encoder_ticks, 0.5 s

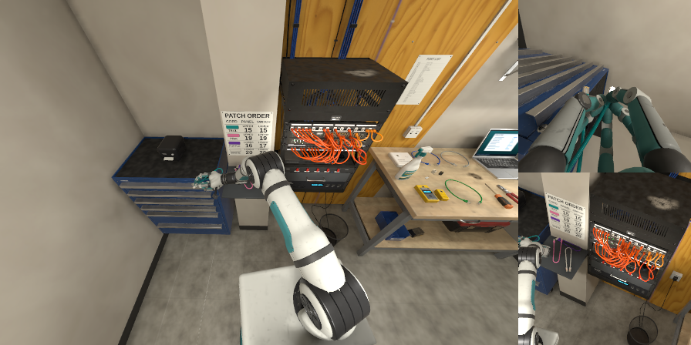R joints -17 67 77 105 62 -101, 691 422 1066, 18 95 -24, 71 4 71, 8, tips 0 -8 146, 16 -3 146, 8 12 146, -4 13 143, -10 -3 143. Torso joints 866. Base. Camera 24 177 1813, 68 -10 -73, -15 -99 0
1853,2815,2919,3242,2759,899,8,0,-8,146,16,-3,146,8,12,146,-4,13,143,-10,-3,143,866,0,0,2048

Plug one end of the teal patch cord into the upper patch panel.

1925,2622,3079,3140,2741,1088,0,0,14,129,3,-1,138,-2,-3,135,1,-2,135,5,2,133,866,0,0,2048
